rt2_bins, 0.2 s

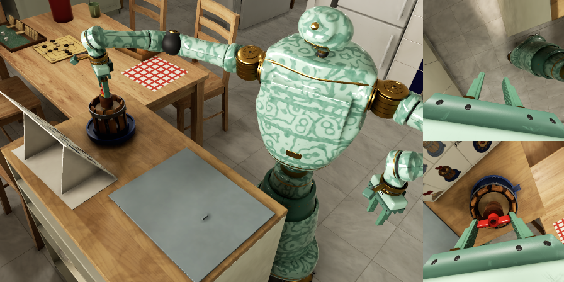R 289 -741 212, 0 0 -100, -63 -78 0, 67. L 382 301 149, 1 -1 -100, -81 -59 0, 40. Base. Camera 1224 116 1033, -69 -29 -66, -42 91 4

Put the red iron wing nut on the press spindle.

0 128 128 128 128 128 45 123 128 128 128 128 128 128 163 128 128 128
